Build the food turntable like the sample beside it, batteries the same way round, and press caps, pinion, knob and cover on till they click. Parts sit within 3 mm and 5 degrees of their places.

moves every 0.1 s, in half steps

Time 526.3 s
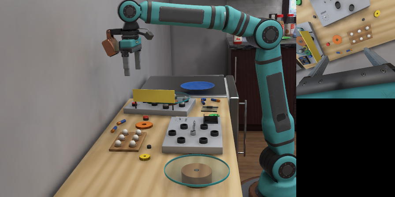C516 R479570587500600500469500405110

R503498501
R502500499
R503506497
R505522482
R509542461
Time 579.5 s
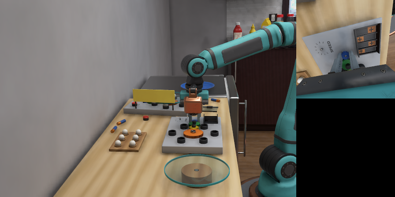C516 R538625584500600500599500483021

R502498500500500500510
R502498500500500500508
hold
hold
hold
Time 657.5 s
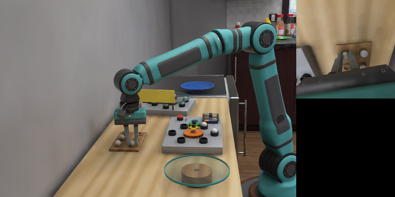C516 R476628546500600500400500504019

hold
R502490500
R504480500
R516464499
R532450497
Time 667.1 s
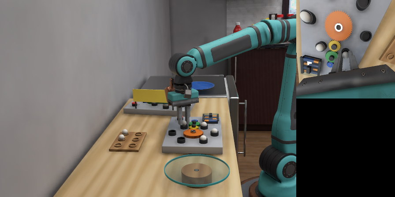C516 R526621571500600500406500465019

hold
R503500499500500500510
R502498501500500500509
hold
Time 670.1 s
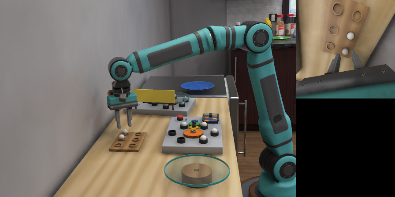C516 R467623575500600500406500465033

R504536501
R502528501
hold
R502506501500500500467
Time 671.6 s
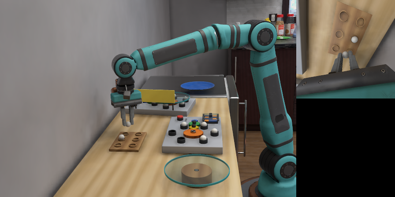C516 R472619572500600500406500465019

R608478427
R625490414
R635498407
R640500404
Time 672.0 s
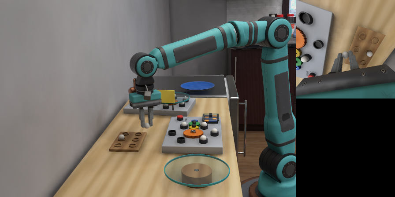C516 R490617559500600500406500465020

R637502406
R631502410
R616502423
R596502437
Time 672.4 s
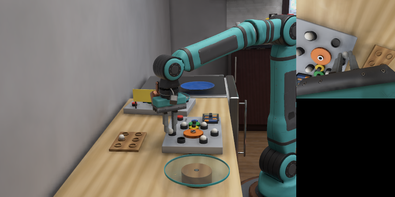C516 R513618543499600501406500465019

R567500457
R543500471
hold
R510498495
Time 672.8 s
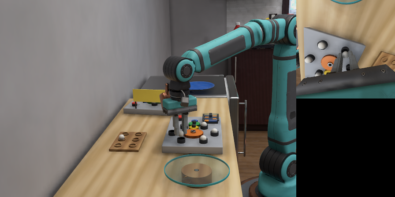C516 R520618538500600500406500465019

R504498500
hold
hold
R502504501
R502510501
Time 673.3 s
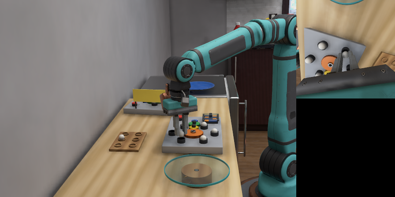C516 R520618538500600500406500465019

R501516503
R501518503
R503514503
R504508501
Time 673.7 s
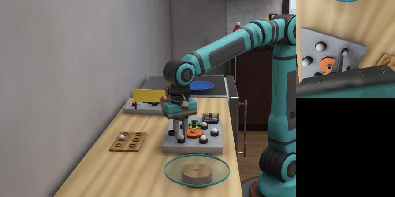C516 R520622538500600500406500465019

hold
R502498501500500500510
R502498501500500500509
hold
hold
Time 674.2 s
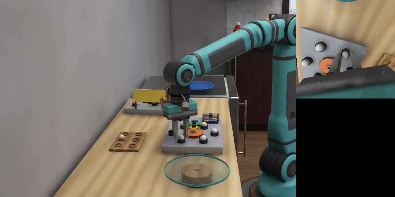C516 R520622538500600500406500465028

R502496501
R502490501
R502482501
R497472503
R486466508
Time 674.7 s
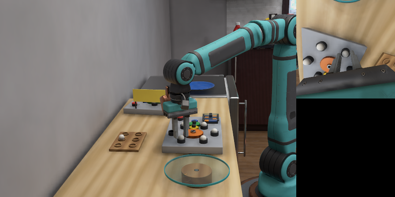C516 R520620538500600500406500465028

R466470517
R441478527
R410488541
R383498553
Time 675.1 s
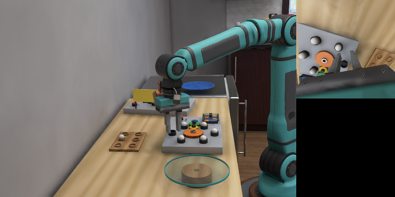C516 R512616542500600500406500465028

R364504563
R352508565499500502503
R352508567
R354508565
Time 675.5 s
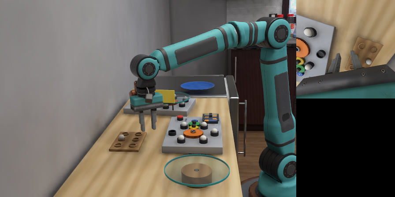C516 R489617552500600500406500465031

R371508561
R389508551
R420506537
R449502524
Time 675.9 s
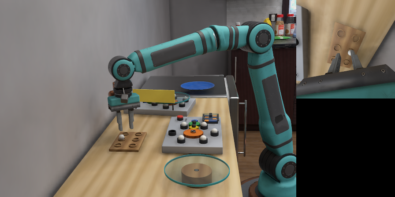C516 R470619560500600499406500465031

R474500512
hold
hold
hold
hold
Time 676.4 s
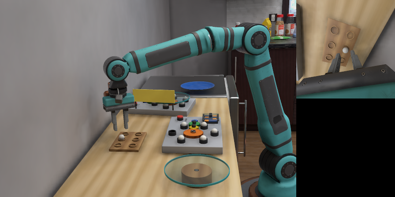C516 R465619562500600500406500465031

R503508503
R501522503
R501534503
R502540501
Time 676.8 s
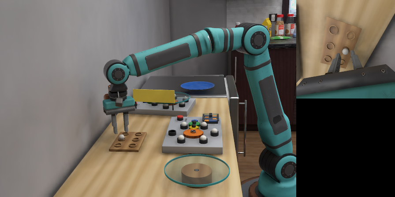C516 R465623562500600500406500465031

R502534501
R504528501
R502516501
R502506501500500500469
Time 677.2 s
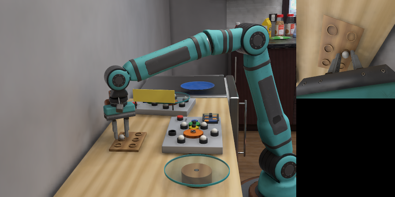C516 R465628562500600500406500465029

R502500501
hold
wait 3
R504488501
R506476500
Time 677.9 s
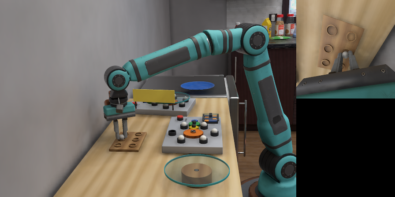C516 R465628562500600500406500465019

R517456500
R535442498
R562440493
R591448491
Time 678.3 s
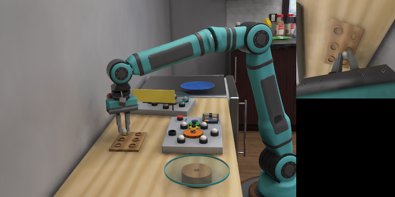C516 R469621561500600500406500465019

R624466486
R647482484
R657494484
R656500483
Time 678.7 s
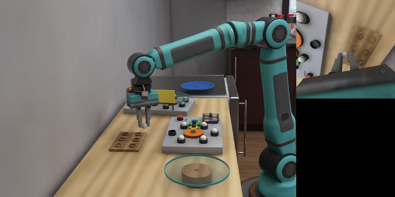C516 R491617559499600500406499465019

R637504487
R613504489
R579504493
R548502497
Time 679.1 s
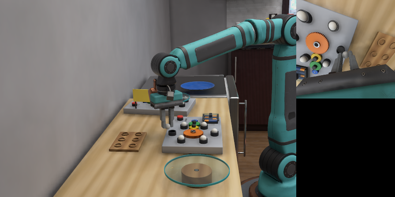C516 R511618557499600500406499465019

R524500498
R511498500
hold
R504496501
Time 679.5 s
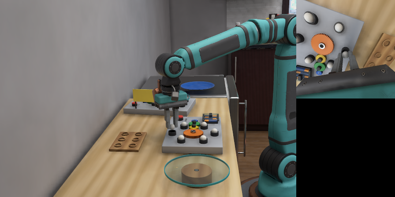C516 R514618556500600500406500465019

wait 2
R502504501
R502510501
R502516501
R502516501
